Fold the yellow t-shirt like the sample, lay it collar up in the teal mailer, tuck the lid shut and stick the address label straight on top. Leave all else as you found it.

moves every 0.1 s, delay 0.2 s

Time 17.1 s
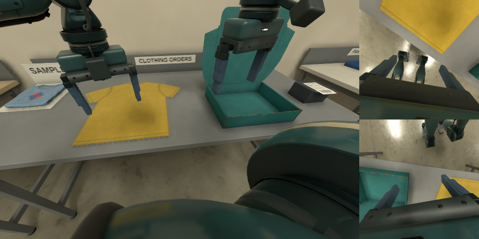C543 R533540323500600500413500451110e602503299 L457552318500600500588500548110e405509264 E471543

hold
E510500
E534498
E567496
E600495
E624494
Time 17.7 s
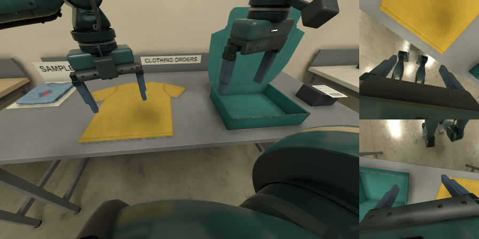C543 R543540318500600500408500461110e609503287 L467553322500600500592500538110e410509274 E477542

E632493
E624493
E600495
E564497
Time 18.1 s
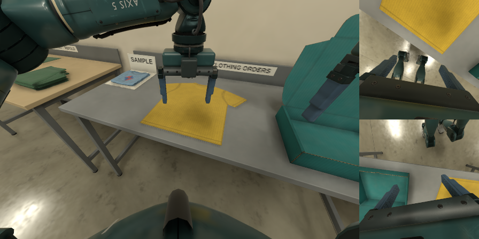C541 R581541284500600500401500512110e623504224 L517553325500600500599500487110e444510312 E507541

hold
hold
hold
hold
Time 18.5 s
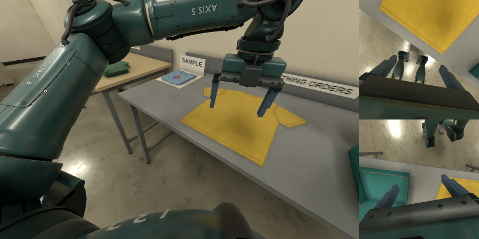C540 R591541265500600500406500533110e619504197 L537553319500600500594500466110e463510322 E520540

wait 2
E499500
E487499
E464498
E432497
E400495
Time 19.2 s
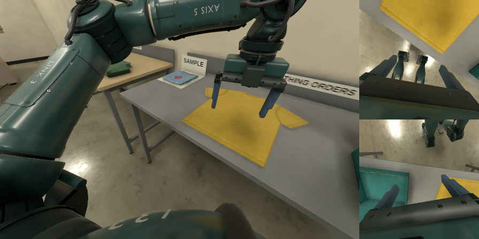C540 R590541267500600500405500532110e619504199 L536553319500600500595500468110e461510321 E519540

E372494
E352493
E340492
E339492
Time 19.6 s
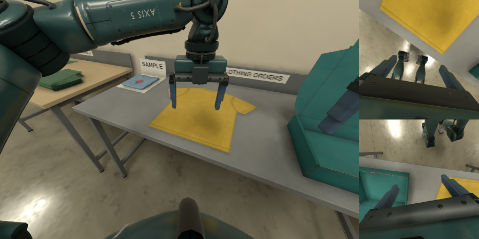C539 R567541300500600500400500491110e621504250 L496554327500600500600500508110e427510298 E495539

E347492
E366493
E393495
E427497
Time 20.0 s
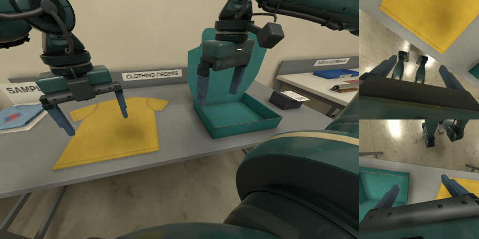C537 R509542327500600500428500431110e582505321 L437554304500600500573500568110e400511239 E457537

hold
hold
hold
hold
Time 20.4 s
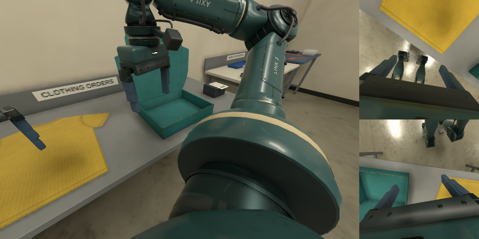C536 R478542326500600500452500412110e550505343 L417555281500600500548500587110e402511208 E439536

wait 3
B502501498
B507505492
B515512482
B524519472
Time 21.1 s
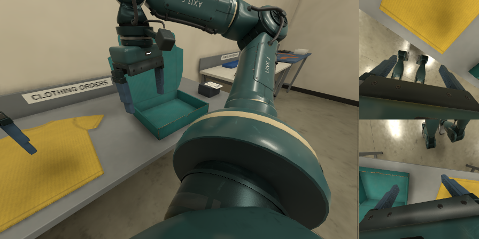C536 R477542325500600500453500412110e548505343 L416555280500600500547500588110e401511208 E438536

B532524463
B538528456
B543532451
B545533448
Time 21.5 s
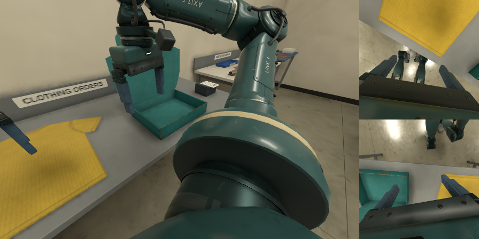C536 R477542325500600500453500412110e548505342 L416555280500600500547500588110e399511209 E438536

B546533447
B545532449
B541530453
B536527458
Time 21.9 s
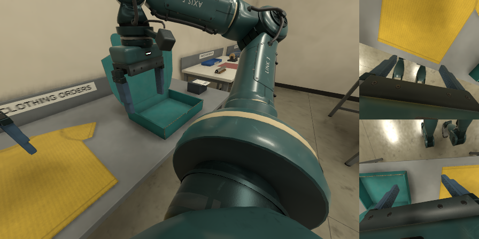C536 R477542325500600500453500412110e548505342 L416555280500600500547500588110e399511209 E438536

B529522465
B522516474
B513510485
hold
